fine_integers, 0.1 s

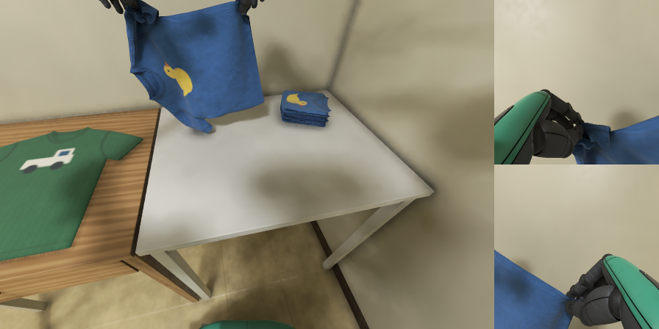R 693 9 348, 51 27 -82, 78 25 57, 0, tips 15 37 125, 22 50 125, 5 47 125, -12 47 122, -27 49 110. L 679 233 343, 58 4 -81, -77 -29 -57, 0, tips 18 -54 119, 22 -64 127, 4 -53 124, -12 -50 122, -28 -52 109. Base. Head 0 34. Camera 185 0 406, 68 0 -74, 0 -100 0
69333,942,34815,15935,22501,7810,0,1543,3746,12522,2172,4961,12545,453,4695,12546,-1242,4735,12201,-2708,4928,10954,67911,23272,34263,-21511,15704,-6579,0,1799,-5371,11893,2151,-6375,12746,371,-5255,12390,-1232,-5032,12181,-2803,-5215,10907,0,0,0,-6,6013

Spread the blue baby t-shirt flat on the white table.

67346,635,33049,16027,22627,7588,0,1777,6001,11638,1987,3751,12053,491,4151,12286,-1241,4768,12200,-2709,4967,10952,65913,22957,32690,-21690,15942,-6427,0,1989,-7713,10377,1949,-3303,11396,460,-4488,11966,-1232,-5026,12182,-2797,-5211,10908,1,1,-4,-15,6014
